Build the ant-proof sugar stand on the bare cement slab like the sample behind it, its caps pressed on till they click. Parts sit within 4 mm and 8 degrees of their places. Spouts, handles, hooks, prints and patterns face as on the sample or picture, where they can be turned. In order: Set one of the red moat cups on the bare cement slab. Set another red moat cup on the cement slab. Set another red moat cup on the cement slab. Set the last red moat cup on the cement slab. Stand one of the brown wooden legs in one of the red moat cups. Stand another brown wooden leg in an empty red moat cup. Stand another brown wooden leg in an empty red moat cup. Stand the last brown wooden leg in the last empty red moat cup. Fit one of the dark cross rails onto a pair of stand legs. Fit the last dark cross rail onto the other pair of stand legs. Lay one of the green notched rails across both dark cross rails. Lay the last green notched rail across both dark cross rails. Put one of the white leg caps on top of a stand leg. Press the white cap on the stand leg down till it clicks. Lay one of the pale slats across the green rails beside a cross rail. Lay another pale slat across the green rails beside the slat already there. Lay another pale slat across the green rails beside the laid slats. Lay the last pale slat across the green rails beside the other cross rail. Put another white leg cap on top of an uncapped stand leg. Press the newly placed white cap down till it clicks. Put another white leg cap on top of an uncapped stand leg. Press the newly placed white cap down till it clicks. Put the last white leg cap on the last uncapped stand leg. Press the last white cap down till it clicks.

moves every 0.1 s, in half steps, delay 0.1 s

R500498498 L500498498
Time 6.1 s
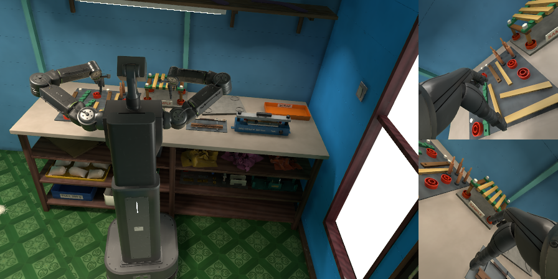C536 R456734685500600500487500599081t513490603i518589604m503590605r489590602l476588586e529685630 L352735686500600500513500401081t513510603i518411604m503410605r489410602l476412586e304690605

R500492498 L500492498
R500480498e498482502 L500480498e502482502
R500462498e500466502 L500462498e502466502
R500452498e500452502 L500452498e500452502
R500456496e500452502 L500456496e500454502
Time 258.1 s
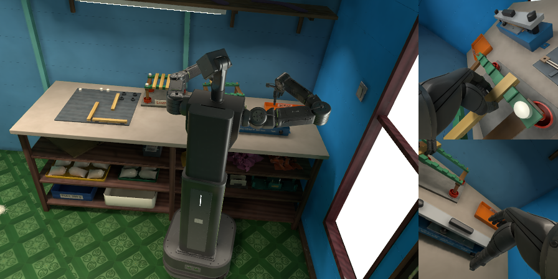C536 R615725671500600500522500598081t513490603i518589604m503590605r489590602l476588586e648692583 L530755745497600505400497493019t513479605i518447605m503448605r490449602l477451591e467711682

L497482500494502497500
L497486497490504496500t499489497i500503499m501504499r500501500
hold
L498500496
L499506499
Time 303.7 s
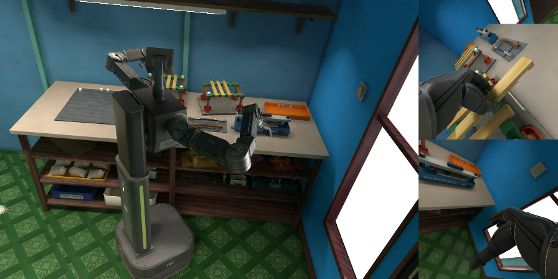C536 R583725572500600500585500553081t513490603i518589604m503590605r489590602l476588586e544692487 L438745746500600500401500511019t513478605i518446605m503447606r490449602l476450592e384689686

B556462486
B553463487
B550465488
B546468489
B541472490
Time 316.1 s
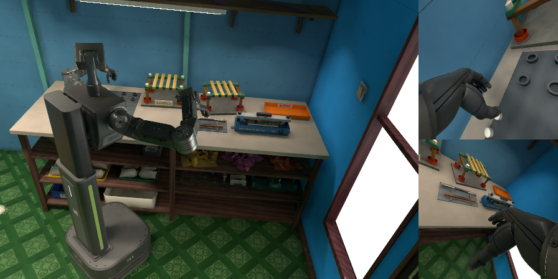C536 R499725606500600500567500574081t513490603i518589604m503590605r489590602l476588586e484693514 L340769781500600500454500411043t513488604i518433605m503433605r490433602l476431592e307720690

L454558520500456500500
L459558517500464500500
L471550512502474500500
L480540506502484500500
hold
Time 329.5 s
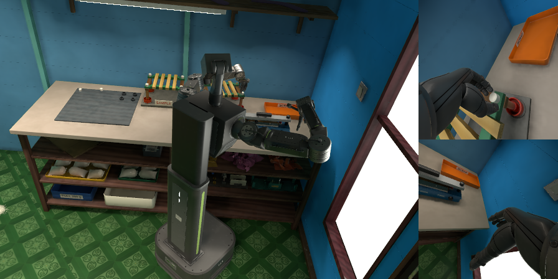C536 R640725604500600500567500574081t513490603i518589604m503590605r489590602l476588586e625693511 L576750740500600500446500416028t512482604i518441606m503442605r490447602l478445592e492717695

L493518494l499495500
L496526501r500498500
L495534503
L495542503
L495540505
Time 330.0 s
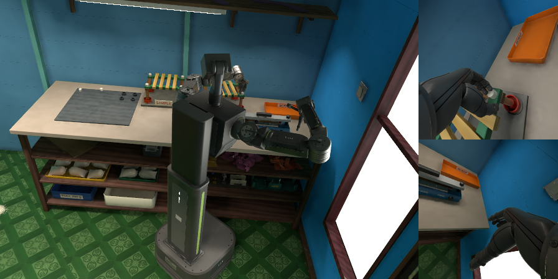C536 R640725603500600500567500574081t513490603i518589604m503590605r489590602l476588586e625693511 L575751739501600501446502416028t512482604i518441605m503441604r490440602l477439592e491718695

hold
Lm500498502
hold
hold
L496524501m500497502
L497510497i500498502m500496503
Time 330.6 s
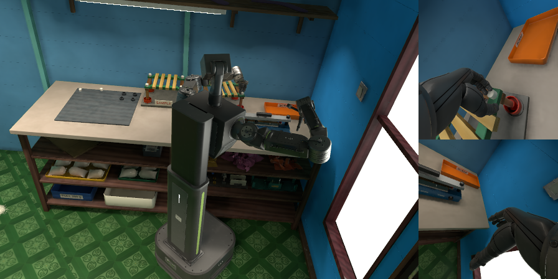C536 R639725603500600500567500574081t513490603i518589604m503590605r489590602l476588586e625692511 L575751739502600503445504416027t512482604i518442604m503442604r490440602l477439592e490719695

L497498497
L498490500i500498501m500496503
L505490514
L512494526
L512512526i500501499m500499499
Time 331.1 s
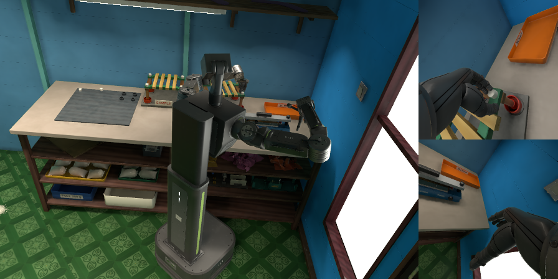C536 R640725604500600500567500574081t513490603i518589604m503590605r489590602l476588586e625693511 L575750741500600500446500416030t512482604i518439606m503438607r490440602l477439592e491718695

L509528514m500502498e517500496
L501528506e507504497
Lm500502499
hold
hold
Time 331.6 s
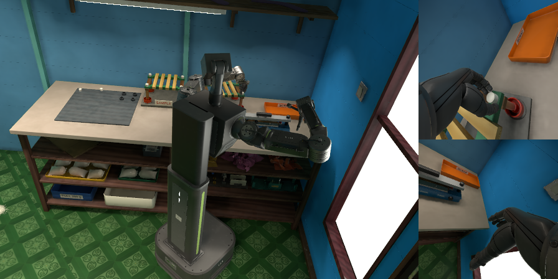C536 R640725604500600500567500574081t513490603i518589604m503590605r489590602l476588586e625693511 L577754743500600500446500416029t512482604i518440605m503440605r490440602l477439592e495718694

hold
Lt500495500i500504500m500505500r500505500l500505500
hold
Li500504500m500505500r500505500l500505500
Lt500496500i500504500m500505500r500505500l500505500
Lt500497500i500504500m500505500r500505500l500505500
Lt500496500i500504500m500505500r500505500l500505500
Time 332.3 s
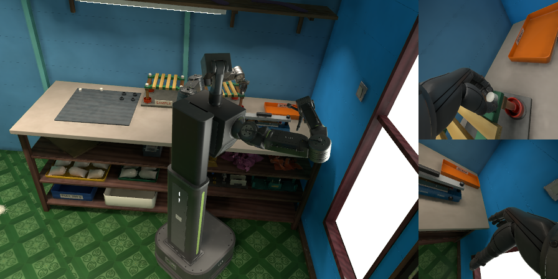C536 R640725604500600500567500574081t513490603i518589604m503590605r489590602l476588586e625693511 L577754743500600500446500416019t512477604i518445605m503446605r490446602l477444592e495718694

Lt500501500m500500499r500505500l500505500
Lt501495499i500501499m500501499r500503500l500503500
Lt501490497i500503499m500502499
hold
L499496498t501493498
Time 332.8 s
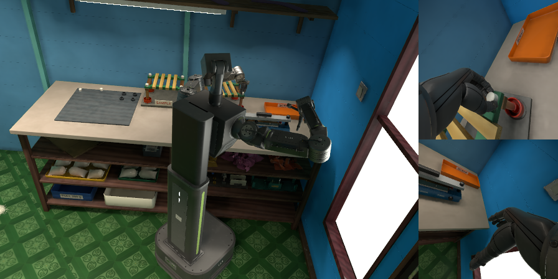C536 R640725604500600500567500574081t513490603i518589604m503590605r489590602l476588586e625693511 L577754744500600500446500416016t513476604i518447605m503447605r490452602l477451592e495718694

L499492498i499505499m500503499r500501500
Lt500494499
L498492500
Lt500495499i500504499
Li500503499
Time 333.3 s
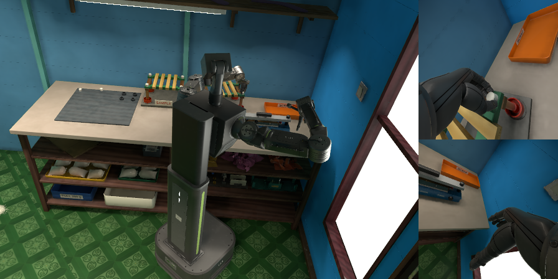C536 R640725604500600500567500574081t513490603i518589604m503590605r489590602l476588586e625693511 L577754743500600500446500416015t512475604i517447605m503448605r490453602l477451592e495718694

hold
hold
L499502498
L499506498
hold
hold
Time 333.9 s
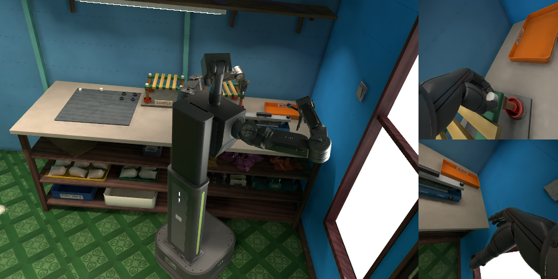C536 R640725604500600500567500574081t513490603i518589604m503590605r489590602l476588586e625693511 L577754743500600500446500416016t512475604i518447605m503448605r490453602l477451592e495718694

hold
Lt500496499m500502499
L498502500t500499500i500501500m500501500
Lt500501500i500499500m500499500r500499500l500499500
L499498498t500501500i500498500m500498500r500498500l500498500
L499492498t500502500i500497500m500497500r500497500l500497500
L498486500t500503500i500497500m500497500r500497500l500497500
L498476500t500505500i500495500m500493500r500493500l500493500
L496468499t500510500i500490500m500489500r500484500l500485500
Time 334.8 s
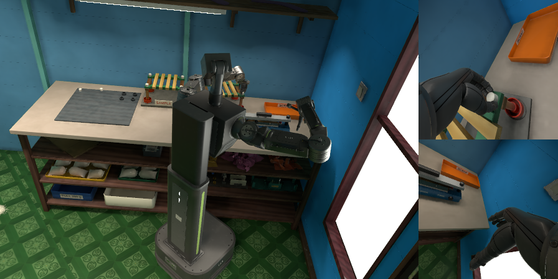C536 R640725604500600500567500574081t513490603i518589604m503590605r489590602l476588586e625693511 L577754743500600500446500416021t512478605i518444605m503445605r490450602l477448592e495718694

L497460497m500490500r500485500
L499460498r500488500l500490500
L499470498l500495500
Li500499500m501499500r500498500
hold
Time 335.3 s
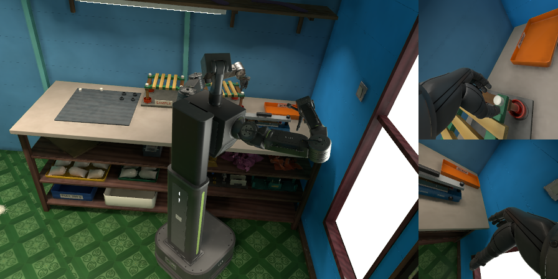C536 R640725604500600500567500574081t513490603i518589604m503590605r489590602l476588586e625693511 L577746743500600500446500416041t512487605i518434605m503434605r490433602l477432592e495715694

hold
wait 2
B499501500
B496505500
B492510500
B487515500
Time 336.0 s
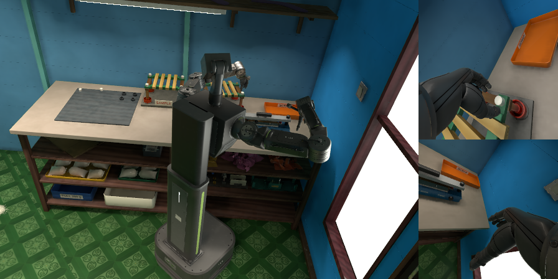C536 R639726604499600500567500574081t513490603i518589604m503590605r489590602l476588586e622693511 L576746743499600500446500416042t512488605i518434605m504434605r490433602l477431592e493714695

B483520500
B479525500
B475530500
B472534500
B469538500
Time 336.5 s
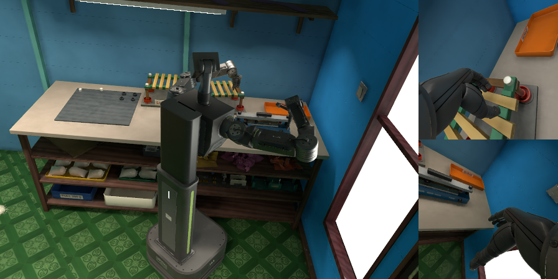C536 R624725604500600500567500574081t513490603i518589604m503590605r489590602l476588586e608693511 L561746744500600500446500416042t512488605i518434605m504434605r490433602l477431592e479714695

B465542500
B462545500
B460548500
B458550500
B456552500
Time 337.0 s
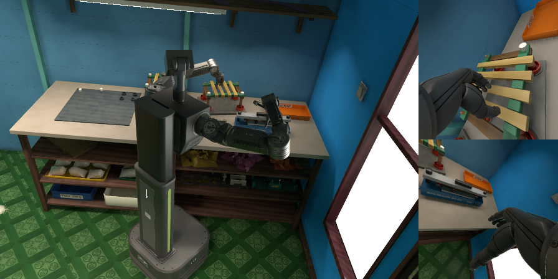C536 R593725606500600500567500574081t513490603i518589604m503590605r489590602l476588586e578693513 L531746745500600500446500416042t512488605i518434605m504434605r490433602l477431592e449714696

B455554500
B454556500
B453556500
B453556500
B453556500
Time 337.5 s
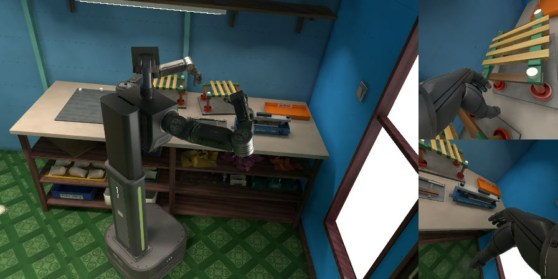C536 R555725607500600500567500574081t513490603i518589604m503590605r489590602l476588586e540693514 L493746747500600500446500416042t512488605i518434605m504434605r490433602l477431592e411714698

B454555500
B455553500
B457552500
B459550500
B461547500
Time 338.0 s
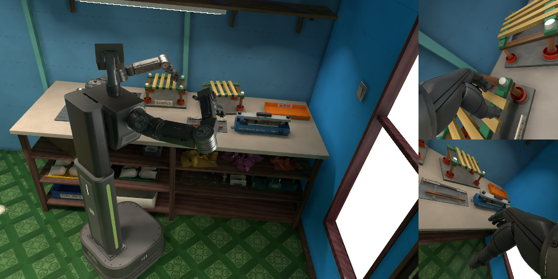C536 R513725609500600500567500574081t513490603i518589604m503590605r489590602l476588586e495693517 L450746749500600500446500416042t512488605i518434605m504434605r490433602l477431592e365715700

B463544500
B466540500
B470536500
B473532500
B477528499
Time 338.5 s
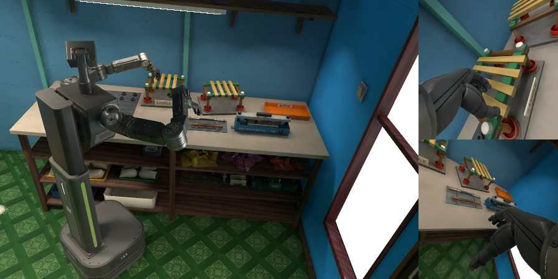C536 R484725610500600500567500574081t513490603i518589604m503590605r489590602l476588586e467692518 L421746750500600500446500416042t512488605i518434605m504434605r490433602l477431592e338715701

B481523500
L500498498 B485518500
B489513500
B493508500
hold
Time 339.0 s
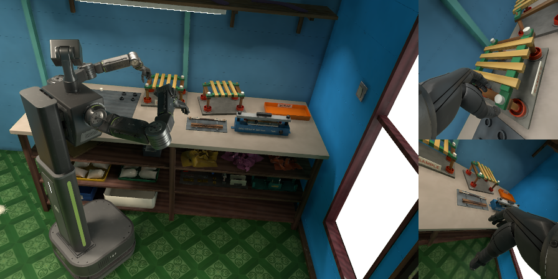C536 R471725611500600500568500574081t513490603i518589604m503590605r489590602l476588586e456692518 L409746751500600500446500416042t512488605i518434605m504434605r490433602l477431592e327715702

hold
L498498500
L478500505500496500500
L453504516500492500500
L429510524500488500500
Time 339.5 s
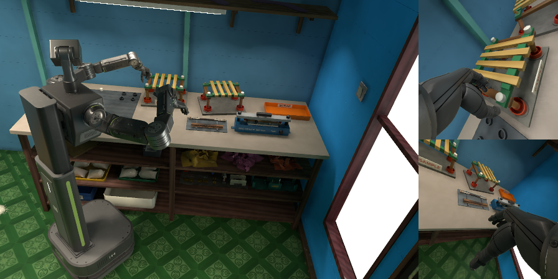C536 R471725611500600500568500574081t513490603i518589604m503590605r489590602l476588586e455693518 L407746751500600500446500416042t512488605i518434605m504434605r490433602l477431592e325715702

L414516533500484500500
L399526538500480500500
L389536544500476500500
L382542546500472500500
L380544546500470500500
